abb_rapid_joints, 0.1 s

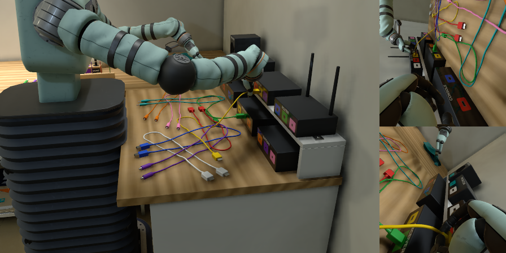R joints 63 38 -55 71 113 -53 -40, 592 -61 118, 19 18 -96, 20 96 22, 0, tips 15 32 89, 16 45 91, 5 38 53. L joints 15 57 -7 104 95 -61 -62, 506 330 121, 60 10 -79, -17 99 -1, 7, tips 14 -25 90, 15 -54 91, 5 -36 63. Torso joints 262. Base. Camera 233 -1137 531, 13 90 -43, 99 -15 -2
T_ROB_R: MoveAbsJ [63.1,38.1,-54.6,71.1,112.9,-53.1,-40.2], vmax, fine, tool0;
T_ROB_R: g_MoveTo 0.0;
T_ROB_R: Set_thumb [14.8,32.1,89.4];
T_ROB_R: Set_index [15.8,44.8,91.2];
T_ROB_R: Set_middle [5.4,37.7,52.8];
T_ROB_L: MoveAbsJ [14.8,56.8,-7.3,104.2,95.5,-61.2,-61.9], vmax, fine, tool0;
T_ROB_L: g_MoveTo 7.3;
T_ROB_L: Set_thumb [14.4,-25.3,90.3];
T_ROB_L: Set_index [15.0,-54.0,91.5];
T_ROB_L: Set_middle [4.8,-36.3,62.7];
Set_torso [261.9];
Set_base [0.0,0.0,0.0];

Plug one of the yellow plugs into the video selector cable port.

T_ROB_R: MoveAbsJ [63.3,37.5,-54.3,69.4,113.6,-53.6,-41.1], vmax, fine, tool0;
T_ROB_R: g_MoveTo 0.4;
T_ROB_R: Set_thumb [15.9,41.7,84.9];
T_ROB_R: Set_index [17.7,35.4,85.8];
T_ROB_L: MoveAbsJ [15.1,56.6,-7.5,103.8,95.6,-61.3,-62.1], vmax, fine, tool0;
T_ROB_L: g_MoveTo 7.4;
T_ROB_L: Set_index [14.9,-54.2,91.5];
T_ROB_L: Set_middle [4.8,-36.4,62.8];
Set_base [0.1,0.0,0.0];
